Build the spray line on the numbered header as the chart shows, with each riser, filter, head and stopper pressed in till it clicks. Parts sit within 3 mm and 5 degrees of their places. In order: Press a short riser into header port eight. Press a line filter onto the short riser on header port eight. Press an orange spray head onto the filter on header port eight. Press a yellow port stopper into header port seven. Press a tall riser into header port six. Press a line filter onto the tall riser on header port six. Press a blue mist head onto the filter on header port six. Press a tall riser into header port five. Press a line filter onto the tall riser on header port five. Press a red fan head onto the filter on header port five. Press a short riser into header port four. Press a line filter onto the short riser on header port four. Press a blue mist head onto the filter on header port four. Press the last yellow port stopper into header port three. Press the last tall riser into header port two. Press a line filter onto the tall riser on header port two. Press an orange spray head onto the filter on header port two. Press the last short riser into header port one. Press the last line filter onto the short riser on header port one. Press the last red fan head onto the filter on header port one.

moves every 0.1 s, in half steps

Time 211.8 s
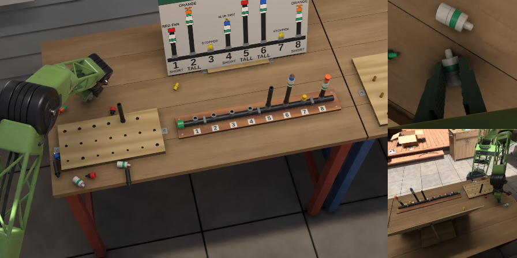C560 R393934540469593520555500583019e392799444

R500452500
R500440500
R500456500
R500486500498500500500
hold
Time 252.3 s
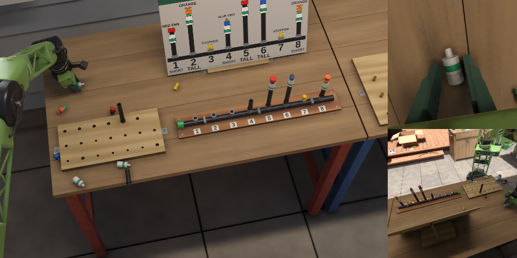C560 R386936551522597507529500404031e365808453

hold
hold
hold
hold
R500498500
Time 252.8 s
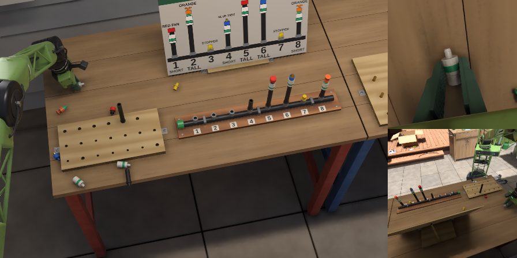C560 R386936551522597507529500404020e365808453

R500488500
R500474500
R500452500
R500440500
R500458498
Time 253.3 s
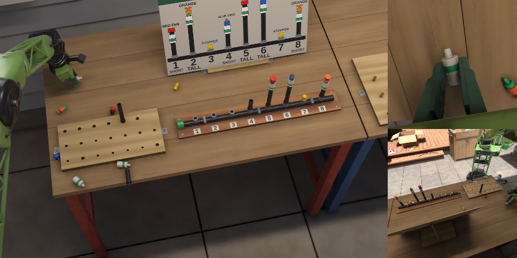C560 R386925551522597507529500404020e365802450

R500488500
hold
hold
hold
hold
R526494497508510504500
